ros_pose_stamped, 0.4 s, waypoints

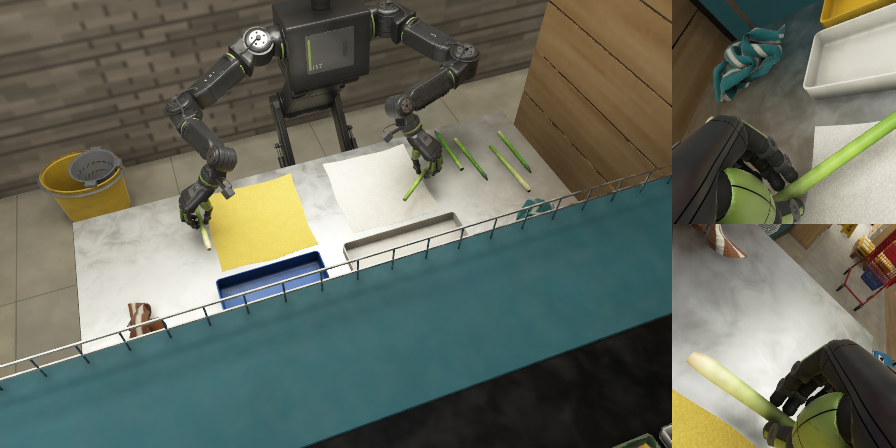R 494 -537 914, 0 0 -100, 9 -100 0, 13, tips 15 32 124, 21 60 126, 4 59 126, -13 56 121, -28 56 109. L 549 135 929, 0 1 -100, -80 -60 0, 13, tips 15 -32 125, 21 -60 125, 4 -60 125, -13 -57 121, -28 -57 109. Base. Camera 1621 -492 2164, -61 20 -77, 33 94 -2
right_pose: {position: {x: 0.4941, y: -0.5367, z: 0.9140}, orientation: {x: -0.999, y: -0.046, z: 0.002, w: 0.000}}
right_gripper: {position: 0.0125}
right_thumb: {thumb_x: 0.0154, thumb_y: 0.0319, thumb_z: 0.1245}
right_index: {index_x: 0.0211, index_y: 0.0598, index_z: 0.1256}
right_middle: {middle_x: 0.0040, middle_y: 0.0590, middle_z: 0.1259}
right_ring: {ring_x: -0.0126, ring_y: 0.0561, ring_z: 0.1211}
right_little: {little_x: -0.0278, little_y: 0.0555, little_z: 0.1094}
left_pose: {position: {x: 0.5495, y: 0.1348, z: 0.9286}, orientation: {x: -0.895, y: 0.447, z: 0.000, w: 0.003}}
left_gripper: {position: 0.0131}
left_thumb: {thumb_x: 0.0146, thumb_y: -0.0318, thumb_z: 0.1250}
left_index: {index_x: 0.0210, index_y: -0.0598, index_z: 0.1254}
left_middle: {middle_x: 0.0039, middle_y: -0.0600, middle_z: 0.1254}
left_ring: {ring_x: -0.0126, ring_y: -0.0574, ring_z: 0.1211}
left_little: {little_x: -0.0278, little_y: -0.0567, little_z: 0.1093}
base: {forward: 0.0000, left: 0.0000, turn_left: 0.000}

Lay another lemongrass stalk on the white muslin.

right_pose: {position: {x: 0.4940, y: -0.5366, z: 0.9141}, orientation: {x: -0.999, y: -0.046, z: 0.002, w: 0.000}}
right_gripper: {position: 0.0000}
right_thumb: {thumb_x: 0.0159, thumb_y: 0.0414, thumb_z: 0.1219}
right_index: {index_x: 0.0208, index_y: 0.0553, index_z: 0.1237}
right_middle: {middle_x: 0.0042, middle_y: 0.0562, middle_z: 0.1239}
right_ring: {ring_x: -0.0125, ring_y: 0.0552, ring_z: 0.1208}
right_little: {little_x: -0.0277, little_y: 0.0555, little_z: 0.1094}
left_pose: {position: {x: 0.4880, y: 0.0644, z: 0.9194}, orientation: {x: -0.761, y: 0.649, z: 0.000, w: 0.000}}
left_gripper: {position: 0.0000}
left_thumb: {thumb_x: 0.0139, thumb_y: -0.0389, thumb_z: 0.1233}
left_index: {index_x: 0.0209, index_y: -0.0558, index_z: 0.1243}
left_middle: {middle_x: 0.0041, middle_y: -0.0583, middle_z: 0.1240}
left_ring: {ring_x: -0.0124, ring_y: -0.0569, ring_z: 0.1212}
left_little: {little_x: -0.0277, little_y: -0.0568, little_z: 0.1093}
base: {forward: -0.0003, left: 0.0000, turn_left: 0.000}
